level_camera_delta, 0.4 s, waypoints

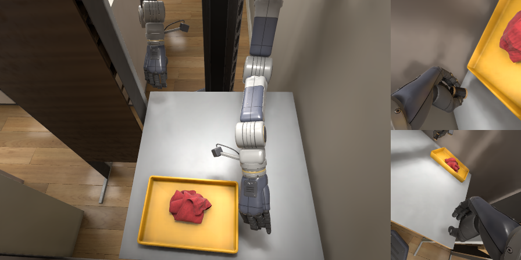R -160 678 614, 0 100 0, -8 0 -100, 24, tips 15 27 124, 21 66 125, 4 66 126, -13 67 121, -28 68 109. L 128 697 126, 37 89 -28, 36 14 92, 22, tips 15 -27 124, 22 -64 125, 4 -65 125, -12 -58 121, -28 -88 110. Base. Camera 794, -5 86 50, 100 6 0

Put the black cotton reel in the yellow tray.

R500500500500500500501t500500500i500500500m500500500r500501500l500500500 L416513501500500500485t504469488i498519493m500510496r500499500l500499500 B500500500
